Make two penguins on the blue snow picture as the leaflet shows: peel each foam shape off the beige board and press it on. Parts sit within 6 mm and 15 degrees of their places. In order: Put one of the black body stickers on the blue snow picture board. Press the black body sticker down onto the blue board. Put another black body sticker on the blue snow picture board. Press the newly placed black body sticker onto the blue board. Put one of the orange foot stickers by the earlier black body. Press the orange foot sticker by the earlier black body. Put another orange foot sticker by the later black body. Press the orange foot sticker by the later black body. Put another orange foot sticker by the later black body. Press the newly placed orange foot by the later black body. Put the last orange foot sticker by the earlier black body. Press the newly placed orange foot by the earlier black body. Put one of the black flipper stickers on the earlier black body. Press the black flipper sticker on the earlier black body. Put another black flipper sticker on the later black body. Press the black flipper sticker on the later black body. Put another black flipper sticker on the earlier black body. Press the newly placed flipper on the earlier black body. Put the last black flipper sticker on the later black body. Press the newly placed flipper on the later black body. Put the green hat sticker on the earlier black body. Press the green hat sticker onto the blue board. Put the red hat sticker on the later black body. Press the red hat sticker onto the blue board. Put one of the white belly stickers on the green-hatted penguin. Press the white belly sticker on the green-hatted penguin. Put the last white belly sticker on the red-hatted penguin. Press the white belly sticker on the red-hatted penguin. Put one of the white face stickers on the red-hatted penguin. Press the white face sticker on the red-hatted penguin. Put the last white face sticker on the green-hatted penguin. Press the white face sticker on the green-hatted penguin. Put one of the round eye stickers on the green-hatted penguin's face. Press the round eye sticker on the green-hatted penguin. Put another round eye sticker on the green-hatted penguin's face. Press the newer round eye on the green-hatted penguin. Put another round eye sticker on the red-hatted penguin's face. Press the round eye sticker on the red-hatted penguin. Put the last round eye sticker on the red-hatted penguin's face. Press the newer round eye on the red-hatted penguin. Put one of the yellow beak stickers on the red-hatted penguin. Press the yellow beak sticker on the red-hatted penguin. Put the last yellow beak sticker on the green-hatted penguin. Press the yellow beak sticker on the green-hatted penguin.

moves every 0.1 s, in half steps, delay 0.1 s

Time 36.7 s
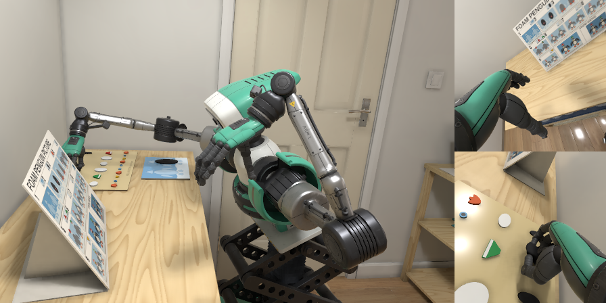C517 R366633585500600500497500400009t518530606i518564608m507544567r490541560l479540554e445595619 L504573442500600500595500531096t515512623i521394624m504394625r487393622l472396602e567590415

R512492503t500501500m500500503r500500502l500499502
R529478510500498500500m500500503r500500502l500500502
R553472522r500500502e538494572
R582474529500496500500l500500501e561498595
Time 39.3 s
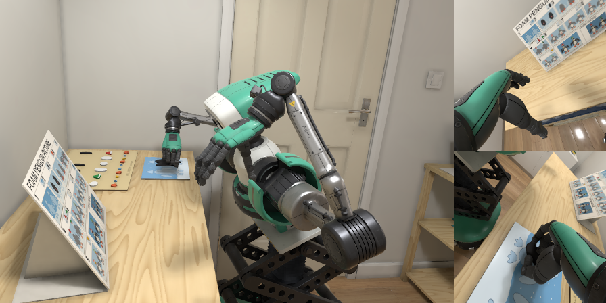C517 R455632617500600501514501401009t518530607i518565608m507544573r490541565l479540558e526599662 L504573442500600500595500531096t515512623i521394624m504394625r487393622l472396602e567590415

hold
hold
R502516501500498500500
R504530501
R503530499
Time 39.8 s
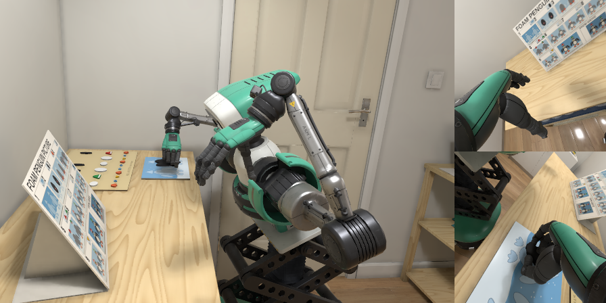C517 R455633617500600501515501401009t518530607i518565608m507544573r490541565l479540558e526599662 L504573442500600500595500531096t515512623i521394624m504394625r487393622l472396602e567590415

R503522499
R500516500
R500512500
hold
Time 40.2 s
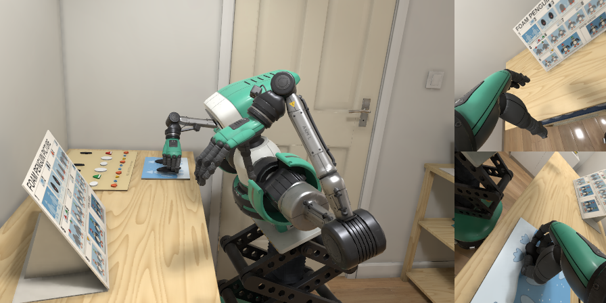C517 R455639617500600501515501401009t518530607i518565608m507544573r490541565l479540558e528599662 L504573442500600500595500531096t515512623i521394624m504394625r487393622l472396602e567590415

hold
hold
R499500502
Rt500501500
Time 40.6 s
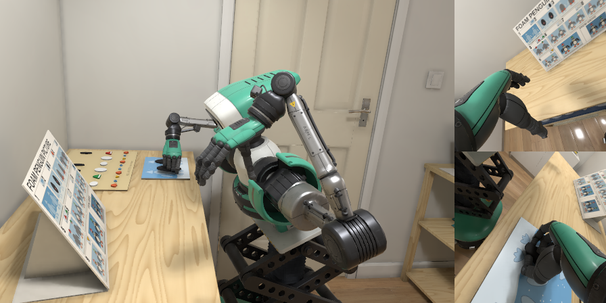C517 R455639617500600501515501401009t518530607i518564608m507544572r490541565l479540558e528599662 L504573442500600500595500531096t515512623i521394624m504394625r487393622l472396602e567590415

Rt500500499i500499500
R500500500t500499500i500501500m500501500
Rt500498500i500502500m500501500
Ri500502500m500500499
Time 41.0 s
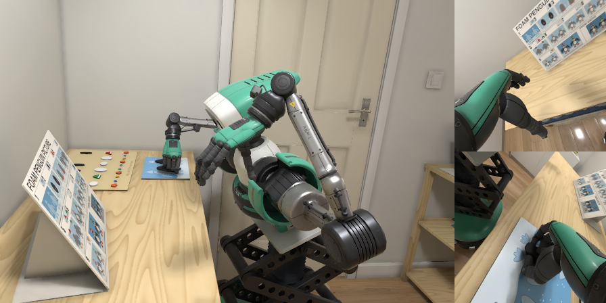C517 R455639617500600501515501401010t518529606i518565608m507544572r490541565l479540558e528599662 L504573442500600500595500531096t515512623i521394624m504394625r487393622l472396602e567590415

Rt500497501i500503500m500499500
Rt499494501i499505500
Rt498488501i498511499m500500502r500500501l500500501
Rt497486500i498513499
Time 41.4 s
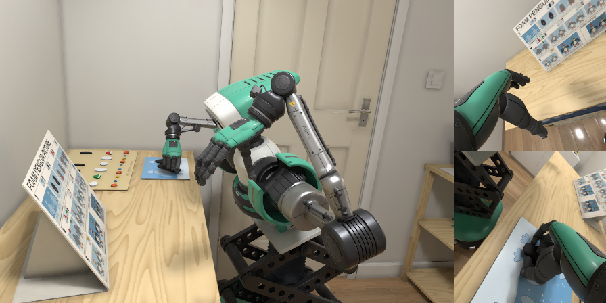C517 R455639617500600501515501401016t518525607i518569608m507544572r490541565l479540558e528599662 L504573442500600500595500531096t515512623i521394624m504394625r487393622l472396602e567590415

hold
Rt499497500i499503501
Rt501501500i500498501r500499501
Rt501502500
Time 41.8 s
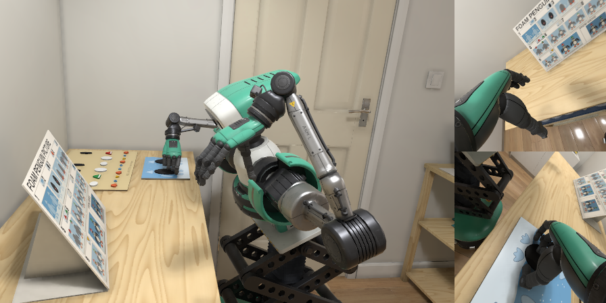C517 R455639617500600501515501401035t515513608i515582608m507544574r490541565l479540559e528598662 L504573442500600500595500531096t515512623i521394624m504394625r487393622l472396602e567590415

hold
Ri500499500l500499501
Ri500499500
hold
Ri500499500
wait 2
R500498500
R500488500
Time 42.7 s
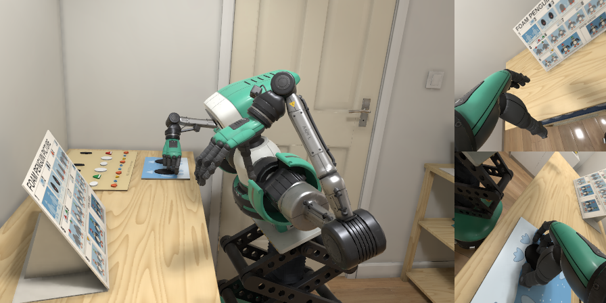C517 R455639617500600501515501401031t516515608i516578608m507544574r490540566l479539560e528598662 L504573442500600500595500531096t515512623i521394624m504394625r487393622l472396602e567590415

R496476502
R482478512
R467486524502498501500i500501500
R458496530509498501500
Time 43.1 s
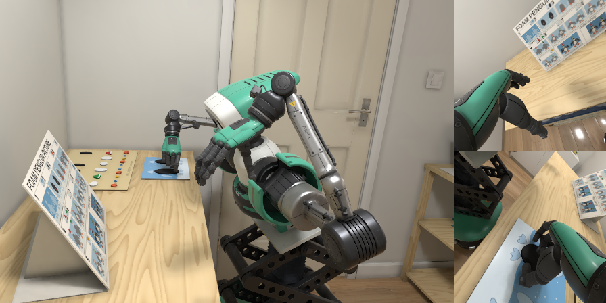C517 R454635618500600501515501401031t516515608i516578608m507544574r490540566l479539560e526598662 L504573442500600500595500531096t515512623i521394624m504394625r487393622l472396602e567590415

R459502528515500503500
R474502516
R492500504504500501500
hold
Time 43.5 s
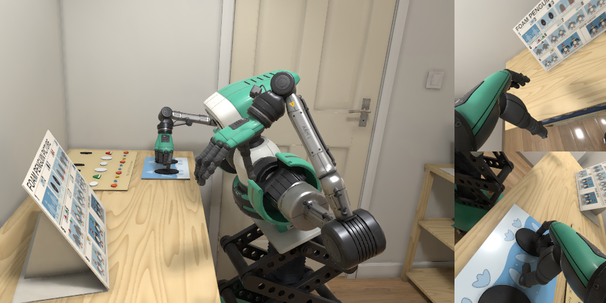C517 R446635624499600508516508402032t516515608i516579608m507544574r490540566l479539560e519597663 L503573442500600500595500531096t515512623i521394624m504394625r487393622l472396602e567590415

hold
R500504500
R500508500
R500510500
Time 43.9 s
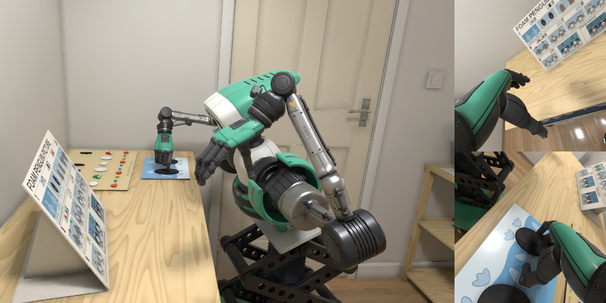C517 R446636624499600508516508402032t516515608i516579608m507544574r490540566l479539560e519597663 L504573442500600500595500531096t515512623i521394624m504394625r487393622l472396602e567590415

R500510500
R500510500e500506500
R502508501e504508501
R502508501i500500501
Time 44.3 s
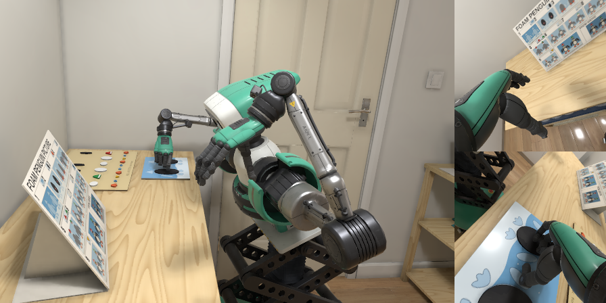C517 R446637623499600508516508402031t516515608i516578607m507544574r490540566l479539560e519598663 L504573442500600500595500531096t515512623i521394624m504394625r487393622l472396602e567590415

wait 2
R501506503i500501503
Ri499502503
hold
R501504503
R501494503
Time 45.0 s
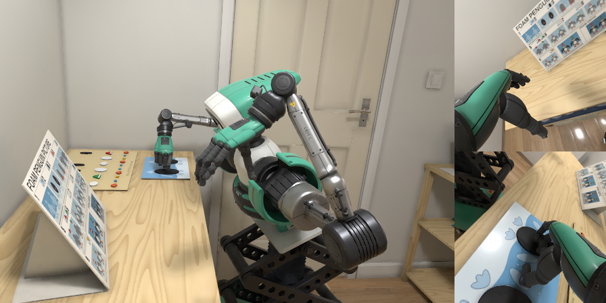C517 R446637623499600507516508402031t516515608i516578607m507544574r490540566l479539560e519598663 L504573442500600500595500531096t515512623i521394624m504394625r487393622l472396602e567590415

R498482503t500503499i500498501
R485470504t501505499i501494499
R470462509i502491499
R443466517498500499500t501504499i501494499
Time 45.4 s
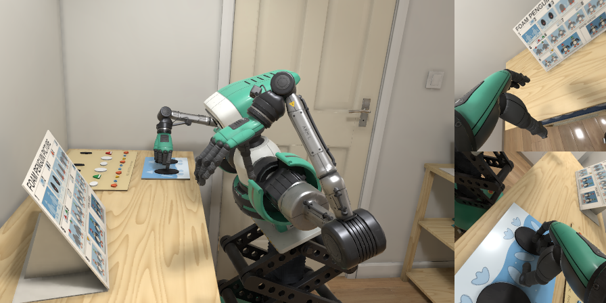C517 R445634624499600508516508402028t516517607i516576609m507544574r490540566l479539560e517597663 L504573442500600500595500531096t515512623i521394624m504394625r487393622l472396602e567590415

R418474524496500499500t500504499i500496499
R404484527496498499500t500503500
R402490527497498501500t500502500i500499500
R402496527497500501500t500502500
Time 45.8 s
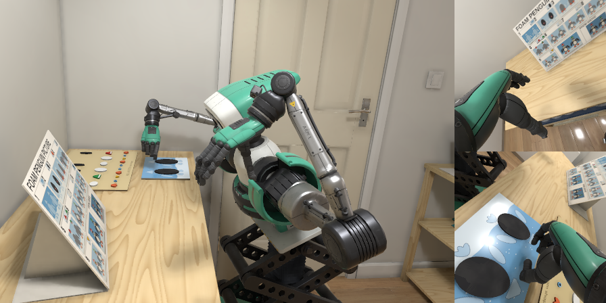C517 R429628628500600505516505401019t517522606i517569607m507544574r490540566l479539560e501596663 L504573442500600500595500531096t515512623i521394624m504394625r487393622l472396602e567590415

R400500529497500501500t500500499i500498500r500500499l500500499
R402506530497498501500t501503499i501496499m500499498r500501498l500501498
R406512528496498502500t500501500i500501500m500499501r500501500l500501500
R425520521497500501500r500500501l500500501
